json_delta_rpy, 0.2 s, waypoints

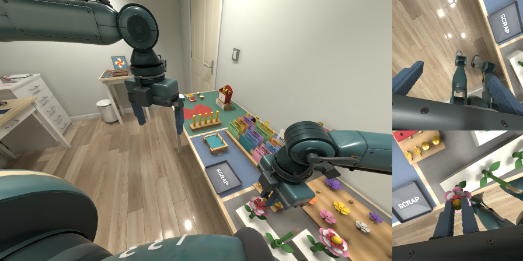R 334 -99 182, -1 -1 -100, -86 -50 1, 13. L 353 222 341, 0 0 -100, 0 -100 0, 110. Base. Camera 110 29 550, 74 27 -62, 34 -94 0

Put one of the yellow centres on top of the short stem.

{"right": {"position": {"x": -1.2, "y": 3.3, "z": -4.0}, "grip": 0.00}, "left": {"position": {"x": 0.0, "y": 0.1, "z": -0.3}}, "base": {"forward": 0.0, "left": 0.1, "turn_left": 0.0}}
